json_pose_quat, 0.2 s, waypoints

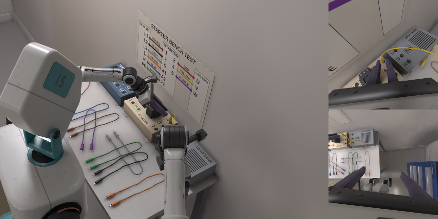R 385 -217 404, 22 17 -96, -13 -97 -20, 128. L 670 264 147, 56 -31 -76, -51 -86 -3, 19. Base. Camera -58 -731 1309, 43 59 -68, 85 -51 10
{"right": {"position": [0.385, -0.217, 0.404], "rotation": [0.092, -0.987, 0.074, -0.105], "gripper": 0.128}, "left": {"position": [0.670, 0.264, 0.147], "rotation": [0.079, 0.905, -0.253, 0.334], "gripper": 0.019}, "base": [0.000, 0.000, 0.000]}

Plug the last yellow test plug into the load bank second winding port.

{"left": {"position": [0.624, 0.263, 0.166], "rotation": [0.033, 0.914, -0.274, 0.298]}}
